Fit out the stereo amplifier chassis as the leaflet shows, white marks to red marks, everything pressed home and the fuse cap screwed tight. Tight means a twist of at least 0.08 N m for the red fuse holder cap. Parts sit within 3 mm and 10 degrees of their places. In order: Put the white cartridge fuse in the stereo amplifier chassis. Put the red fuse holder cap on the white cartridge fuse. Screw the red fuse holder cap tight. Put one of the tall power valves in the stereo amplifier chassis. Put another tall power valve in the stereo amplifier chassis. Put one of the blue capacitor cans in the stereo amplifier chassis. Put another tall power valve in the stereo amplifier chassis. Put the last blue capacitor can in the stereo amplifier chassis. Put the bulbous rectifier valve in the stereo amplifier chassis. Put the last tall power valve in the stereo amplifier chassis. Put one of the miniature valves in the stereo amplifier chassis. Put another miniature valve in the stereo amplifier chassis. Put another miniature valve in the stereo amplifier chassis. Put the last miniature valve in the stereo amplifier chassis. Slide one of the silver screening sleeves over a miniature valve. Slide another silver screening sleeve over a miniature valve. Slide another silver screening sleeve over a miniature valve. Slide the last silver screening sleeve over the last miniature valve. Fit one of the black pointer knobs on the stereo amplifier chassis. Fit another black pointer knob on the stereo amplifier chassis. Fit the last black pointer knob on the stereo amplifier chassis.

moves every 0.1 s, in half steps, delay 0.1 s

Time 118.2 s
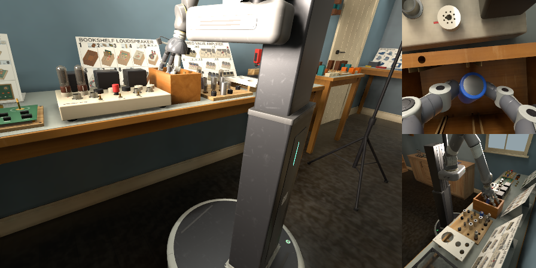C524 R465540512476597489458500591029t500475676i530604672m500528680r470604672e521387496

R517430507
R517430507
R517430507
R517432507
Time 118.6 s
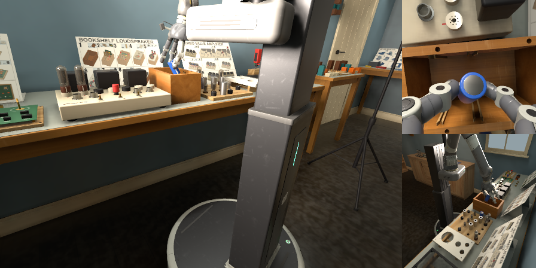C524 R469525514476597490458499591029t500475676i530604672m500528680r470604672e527378486

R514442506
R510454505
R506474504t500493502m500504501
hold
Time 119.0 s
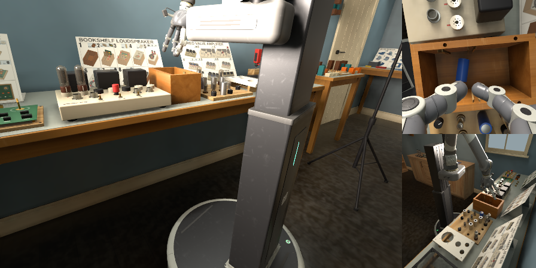C524 R472513515476597490458499591004t500486672i530604672m500514676r470604672e531371476

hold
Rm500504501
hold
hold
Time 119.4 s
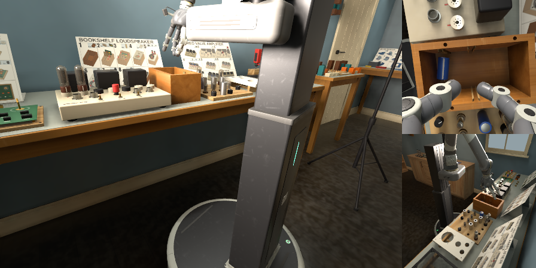C524 R472513515476597489458500591022t500476676i530604672m500522678r470604672e532371475

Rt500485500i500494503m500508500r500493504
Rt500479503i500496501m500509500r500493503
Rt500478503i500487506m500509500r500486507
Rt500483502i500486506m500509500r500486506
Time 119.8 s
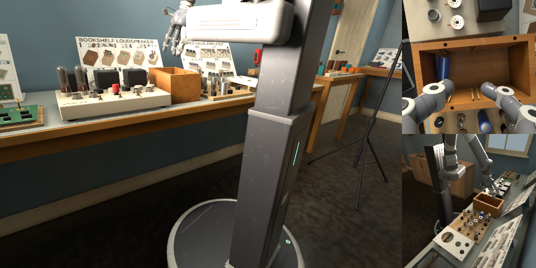C524 R472513515476597489458500591043t500463677i530599674m500529678r470598675e532371475

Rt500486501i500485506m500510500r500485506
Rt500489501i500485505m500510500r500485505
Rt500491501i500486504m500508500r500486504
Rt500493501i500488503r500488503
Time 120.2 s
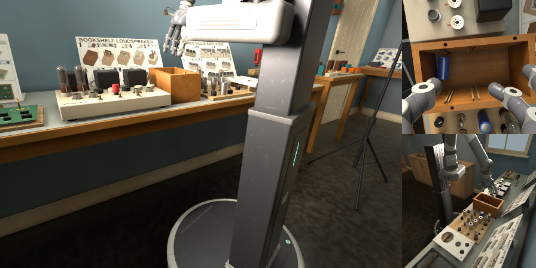C524 R472513515476597489458500591069t500447679i530582681m500539678r470581681e532371475

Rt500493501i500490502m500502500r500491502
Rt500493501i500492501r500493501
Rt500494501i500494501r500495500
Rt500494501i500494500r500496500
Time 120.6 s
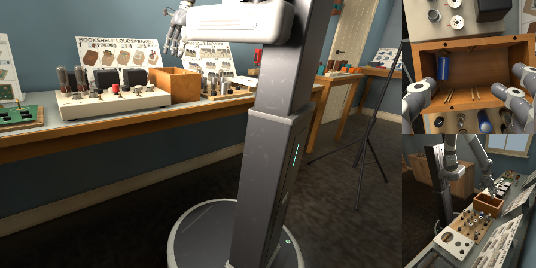C524 R472513515476597489458500591080t500439680i530570684m500542678r470570684e532371475

R500502500t500493500i500495500r500496500
R496510499501498496500t500493500i500496500r500495500
R491518499503496491500t500493500i500496500
R489520499505496488500t500493500i500496499r500496500
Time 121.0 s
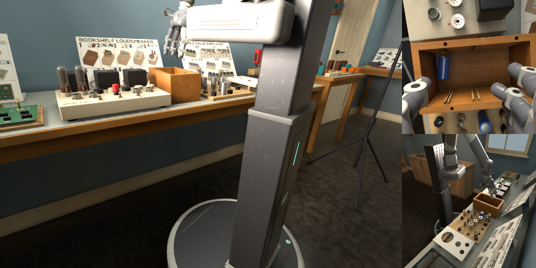C524 R472514515479597489457501590087t500432681i530564684m500542678r470564684e531371476

R491520499503496489500t500493500i500496499r500496499
R491522499503496489500t500493499i500496499r500496499
R492522501505496488500t500493499i500495499r500496499
R491522499504496486500t500492499i500495499r500495499
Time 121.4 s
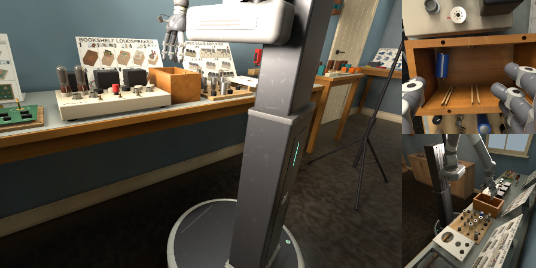C524 R470519515487599491454502589095t500424680i530559683m500542678r470559683e523373478

R491522497502496487500t500493499i500495499r500495499
R491522499503496489500t500493498i500495499r500495499
R491522499503494489500t500492497i500495499r500495499
R491522499503494489500t500492497i500495499r500495499e468516510
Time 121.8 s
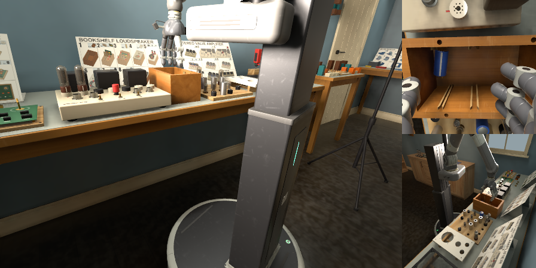C524 R468524515497600492452505588103t500416679i530552681m500542678r470553682e515376480

R491520499503496489500i500495499r500495499e471514507
R496512499t500495499i500496498r500496499e480508502
Rt500495499i500496498r500496498e494500500
R500498500502500499500t500495498i500496498r500496498
